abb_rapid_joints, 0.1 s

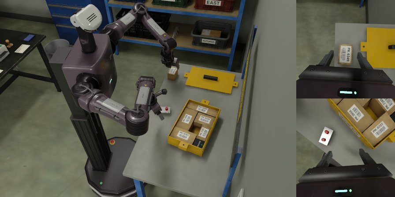R joints 90 29 -102 124 -72 -22 -30, 381 -31 152, 25 15 -96, 53 -85 0, 86. L joints 102 65 -128 108 -75 -29 28, 426 441 107, 13 45 -88, 96 -27 0, 76. Torso joints 801. Base. Camera 540 -978 1305, -15 67 -73, 99 14 -7
T_ROB_R: MoveAbsJ [90.1,29.4,-101.9,124.3,-71.7,-21.8,-30.1], vmax, fine, tool0;
T_ROB_R: g_MoveTo 86.5;
T_ROB_L: MoveAbsJ [102.3,65.4,-128.4,108.0,-75.1,-28.6,28.2], vmax, fine, tool0;
T_ROB_L: g_MoveTo 75.5;
Set_torso [800.8];
Set_base [0.0,0.0,0.0];

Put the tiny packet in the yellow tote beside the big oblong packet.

T_ROB_L: MoveAbsJ [101.4,65.0,-128.5,107.4,-74.2,-28.9,28.1], vmax, fine, tool0;
